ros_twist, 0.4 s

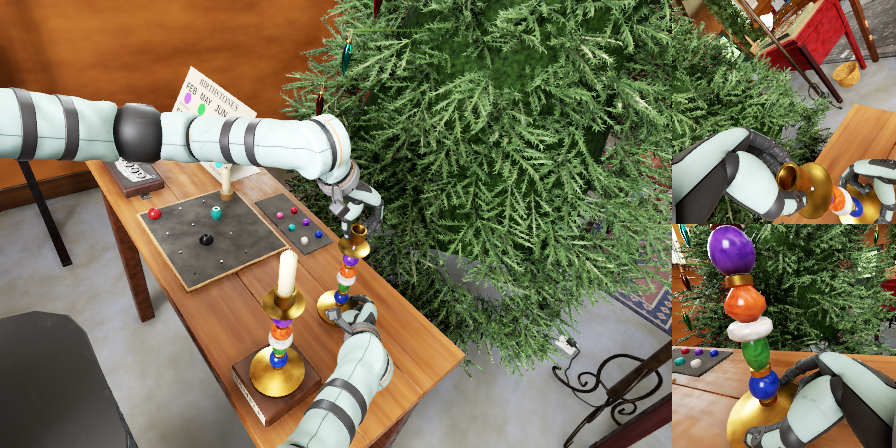R 579 -11 17, 2 80 -60, 100 -1 2, 39, tips 19 3 104, 17 73 106, 5 37 61. L 577 0 225, 0 0 -100, -98 18 0, 24, tips 12 -20 104, 20 -58 105, 5 -57 105. Base. Camera 172 -323 662, 56 52 -64, 76 -63 15

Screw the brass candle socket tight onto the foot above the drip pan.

right_twist: {linear: {x: 0.000, y: 0.000, z: 0.000}, angular: {x: 0.00, y: 0.00, z: 0.00}}
right_gripper: {position: 0.035}
right_thumb: {thumb_x: 0.000, thumb_y: 0.000, thumb_z: 0.000}
right_index: {index_x: 0.000, index_y: 0.000, index_z: 0.000}
right_middle: {middle_x: 0.000, middle_y: 0.000, middle_z: 0.000}
left_twist: {linear: {x: -0.001, y: 0.002, z: -0.014}, angular: {x: 0.00, y: 0.00, z: 0.00}}
left_gripper: {position: 0.009}
left_thumb: {thumb_x: 0.000, thumb_y: 0.000, thumb_z: 0.000}
left_index: {index_x: 0.000, index_y: 0.000, index_z: 0.000}
left_middle: {middle_x: 0.000, middle_y: 0.000, middle_z: 0.000}
cmd_vel: {linear: {x: 0.000, y: 0.000}, angular: {z: 0.000}}
